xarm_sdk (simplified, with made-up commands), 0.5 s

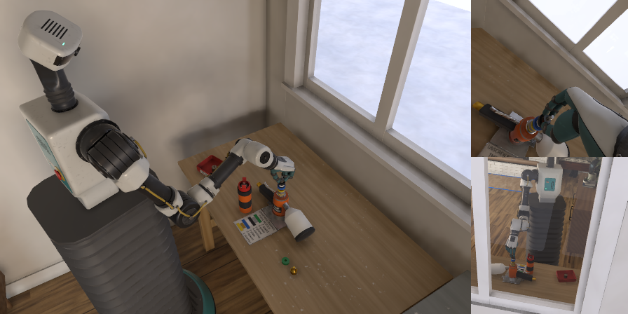R 552 -285 218, 5 -1 -100, 97 -24 5, 11, tips 15 33 124, 23 58 125, 6 59 125, -10 43 56, -22 42 51. Base. Camera -222 -911 1213, 49 56 -66, 72 -69 -5
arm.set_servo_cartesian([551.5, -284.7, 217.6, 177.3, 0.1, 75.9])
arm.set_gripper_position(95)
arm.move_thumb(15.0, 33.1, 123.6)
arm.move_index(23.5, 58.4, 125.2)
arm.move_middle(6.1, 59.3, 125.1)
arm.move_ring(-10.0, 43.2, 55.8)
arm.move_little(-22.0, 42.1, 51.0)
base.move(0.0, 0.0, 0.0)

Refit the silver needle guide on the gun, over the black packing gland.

arm.set_servo_cartesian([550.9, -284.7, 222.6, 177.4, 0.0, 78.4])
arm.set_gripper_position(186)
arm.move_thumb(15.1, 27.0, 123.6)
arm.move_index(23.7, 64.3, 125.1)
arm.move_middle(6.2, 65.1, 125.1)
arm.move_ring(-10.1, 43.4, 55.6)
arm.move_little(-21.6, 42.1, 51.1)
base.move(0.0, 0.1, 0.0)
